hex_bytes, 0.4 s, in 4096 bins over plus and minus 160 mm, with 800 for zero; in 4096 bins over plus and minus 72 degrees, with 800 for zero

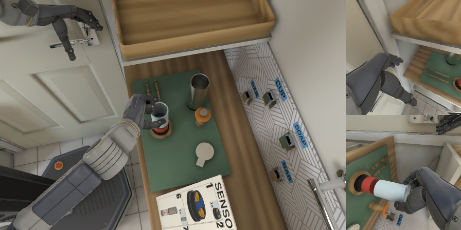R -29 631 262, 71 64 29, -38 0 92, 30, tips 15 15 124, 16 75 125, 7 45 63, -10 42 56, -22 42 51. L -228 544 434, 38 90 -22, -49 -1 -87, 96, tips 15 12 123, 21 -106 124, 4 -106 125, -13 -107 122, -28 -104 102. Base. Camera 786, 2 93 37, 100 -2 0

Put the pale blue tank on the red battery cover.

89180A8717F87F480AD91800800800800800800800800800800800800800800800800800800800800800000800800800800800800800800800800800800800800800800800800
